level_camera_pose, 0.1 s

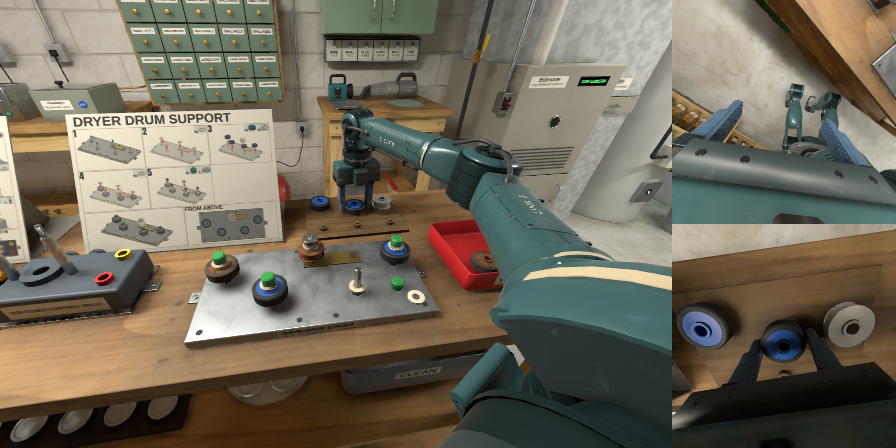R 50 360 617, 0 100 0, 97 0 26, 60. L -385 87 -25, 0 100 -1, 80 1 60, 110. Base. Head -37 34. Camera 388, 0 56 83, 100 0 0
R513590404500600500597500526060 L404522244500600499580501560110 B500500500 E500500

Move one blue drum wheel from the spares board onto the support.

R513590404500600500597500526023
